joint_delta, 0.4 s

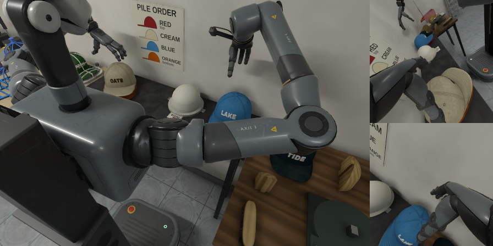R joints 61 88 -31 103 -96 82 -148, 547 -261 285, 0 0 -100, 100 0 0, 96, tips 17 -13 122, 29 106 124, 6 107 125, -18 107 121. L joints 43 77 -17 87 118 -99 -62, 537 375 193, 0 0 -100, -5 100 0, 96, tips 17 37 107, 32 -130 106, 6 -131 107, -20 -130 104. Torso joints 574. Base. Camera -167 -365 656, 66 28 -70, 41 -91 1

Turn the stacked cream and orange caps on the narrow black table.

L448525509550471614619500t500500500i500500500m500499500r500500500 B500500500
